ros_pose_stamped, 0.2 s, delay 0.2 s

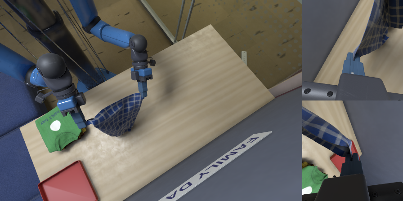R 506 -36 387, 66 -19 -72, 70 -17 69, 2. L 487 230 259, 70 -36 -61, -71 -34 -62, 2. Base. Camera 721 128 993, -25 15 -96, 54 84 0
right_pose: {position: {x: 0.5055, y: -0.0356, z: 0.3872}, orientation: {x: 0.733, y: 0.569, z: 0.219, w: 0.301}}
right_gripper: {position: 0.0020}
left_pose: {position: {x: 0.4871, y: 0.2302, z: 0.2586}, orientation: {x: -0.696, y: 0.568, z: -0.429, w: 0.094}}
left_gripper: {position: 0.0018}
base: {forward: 0.0000, left: 0.0000, turn_left: 0.000}

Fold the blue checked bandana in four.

right_pose: {position: {x: 0.4882, y: -0.0356, z: 0.3785}, orientation: {x: 0.757, y: 0.555, z: 0.235, w: 0.253}}
right_gripper: {position: 0.0000}
left_pose: {position: {x: 0.4761, y: 0.2424, z: 0.2833}, orientation: {x: -0.675, y: 0.611, z: -0.398, w: 0.108}}
left_gripper: {position: 0.0000}
base: {forward: -0.0001, left: -0.0001, turn_left: 0.000}
